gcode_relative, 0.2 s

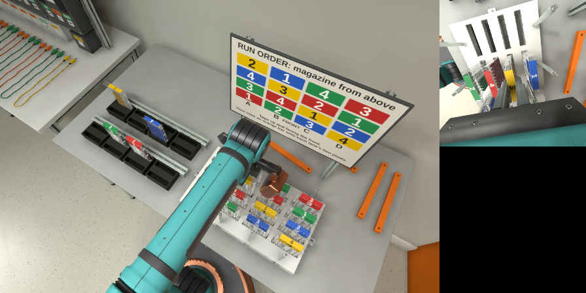R 427 26 152, 0 1 -100, 100 7 0, 13. Base. Camera 154 -116 905, 37 31 -88, 59 -81 -3

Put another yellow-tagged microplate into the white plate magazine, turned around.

G91 G1 X0.2 Y-0.1 Z-12.9 A0.0 B0.0 C0.0 S0.3
